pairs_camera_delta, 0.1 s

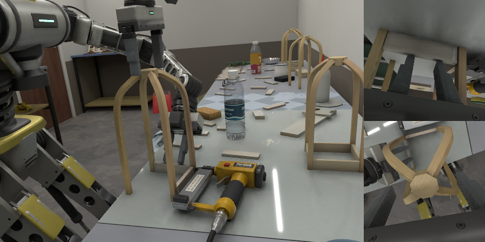R -73 -119 651, 10 95 30, -40 31 -86, 91. L -20 96 772, -19 92 -34, 91 3 -41, 30. Base. Camera 359, -9 -95 -29

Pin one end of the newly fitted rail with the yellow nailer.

R: position x=+25 y=-18 z=-18 rotation rx=+5.5 ry=+9.6 rz=+2.9 grip=+19 | L: position x=+2 y=+4 z=+2 rotation rx=+0.6 ry=+0.0 rz=-0.2
